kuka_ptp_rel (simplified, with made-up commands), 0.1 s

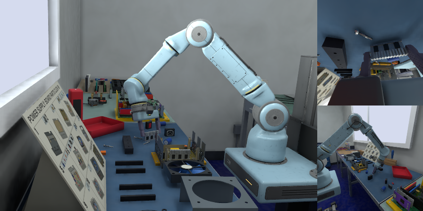R joints 14 40 -8 100 3 68 6, 526 -120 33, -17 30 -94, -87 -49 -1, 72. Torso joints 458. Base. Camera 693 1067 411, -18 -96 -21, -98 17 6

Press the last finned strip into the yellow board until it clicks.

PTP_REL {A1 -2.17, A2 -0.98, A3 -1.41, A4 1.69, A5 0.18, A6 -4.36, A7 2.81}
